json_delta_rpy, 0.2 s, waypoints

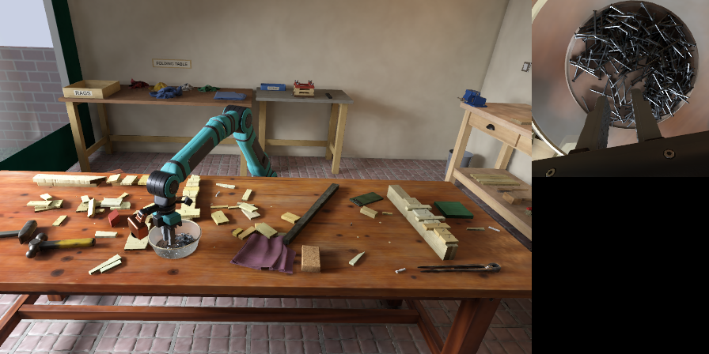R 898 -344 802, 0 0 -100, 65 76 0, 25. Base. Camera 1886 -17 1543, -90 1 -44, 0 100 4

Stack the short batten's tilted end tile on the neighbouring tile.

{"arm": {"position": {"x": -1.8, "y": 0.0, "z": 58.3}, "rotation": {"roll": 0.0, "pitch": 0.1, "yaw": 0.3}}, "base": {"forward": 0.1, "left": 0.0, "turn_left": 0.0}}
